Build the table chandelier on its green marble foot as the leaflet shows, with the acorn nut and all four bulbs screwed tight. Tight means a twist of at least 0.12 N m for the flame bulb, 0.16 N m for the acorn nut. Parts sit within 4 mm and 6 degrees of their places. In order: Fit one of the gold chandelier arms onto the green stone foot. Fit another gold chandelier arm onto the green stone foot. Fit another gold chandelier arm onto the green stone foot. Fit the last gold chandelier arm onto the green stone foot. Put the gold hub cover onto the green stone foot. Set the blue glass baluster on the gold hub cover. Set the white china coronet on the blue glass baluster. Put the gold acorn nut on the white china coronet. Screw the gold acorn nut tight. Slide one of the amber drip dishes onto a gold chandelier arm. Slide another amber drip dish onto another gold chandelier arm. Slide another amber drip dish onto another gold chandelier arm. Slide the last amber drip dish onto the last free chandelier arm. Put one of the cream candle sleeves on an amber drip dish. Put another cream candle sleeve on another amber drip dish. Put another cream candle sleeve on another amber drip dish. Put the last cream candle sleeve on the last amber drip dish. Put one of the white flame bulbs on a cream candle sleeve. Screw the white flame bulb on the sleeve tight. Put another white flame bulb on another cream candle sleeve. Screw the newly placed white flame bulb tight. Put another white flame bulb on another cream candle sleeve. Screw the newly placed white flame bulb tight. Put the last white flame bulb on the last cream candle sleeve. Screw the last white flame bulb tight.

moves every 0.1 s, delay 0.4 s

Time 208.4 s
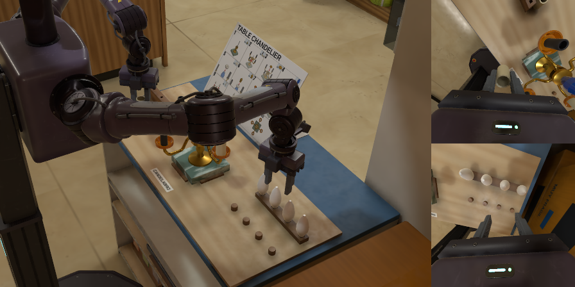C539 R542757525499600500578501437052e497662471 L444752610500600500599500485028e399657662

L513506479e520504482
L505509491
L500505498
hold
hold
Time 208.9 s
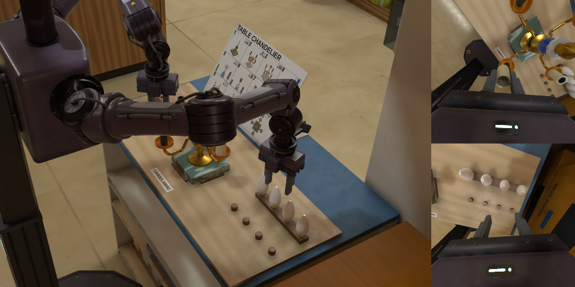C539 R542757525499600501578501437052e497662471 L460743586499600500599501485028e420647643

hold
L499503500
L498506500501500500500
L498507501
L498508501
